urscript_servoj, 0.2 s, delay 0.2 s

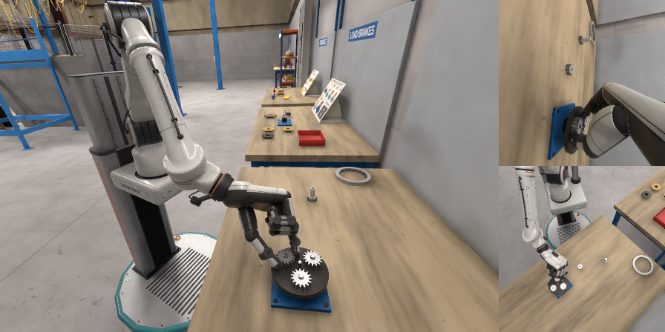R joints 25 23 117 -70 -42 0, 698 -152 68, 66 -32 -68, 43 90 -2, 19, tips 21 38 176, 22 93 178, 9 64 89, -15 61 79, -31 60 72. Torso joints 513. Base. Camera 832 -486 470, -49 75 -45, 85 52 -5
servoj([0.4320, 0.3977, 2.0417, -1.2238, -0.7399, -0.0076])
rq_move(219)
set_thumb([0.021, 0.038, 0.176])
set_index([0.022, 0.093, 0.178])
set_middle([0.009, 0.064, 0.089])
set_ring([-0.015, 0.061, 0.079])
set_little([-0.031, 0.060, 0.072])
set_torso([0.513])
set_base([0.000, 0.000, 0.0000])

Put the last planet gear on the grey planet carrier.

servoj([0.4311, 0.3961, 2.0410, -1.2320, -0.7358, -0.0003])
rq_move(210)
set_thumb([0.021, 0.034, 0.177])
set_index([0.021, 0.097, 0.178])
